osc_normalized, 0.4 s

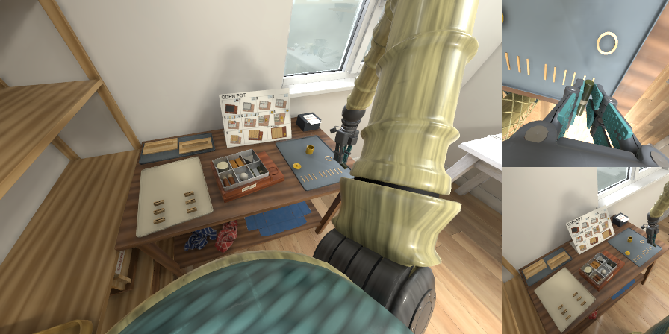R 395 -757 83, -21 6 -98, -28 -96 0, 16. Head -33 46. Camera 118 -46 652, 59 -38 -72, -54 -84 0

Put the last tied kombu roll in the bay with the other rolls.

[0.157, 0.344, 0.407, -0.012, -0.058, 0.039, 0.74, 0.000, 0.000]
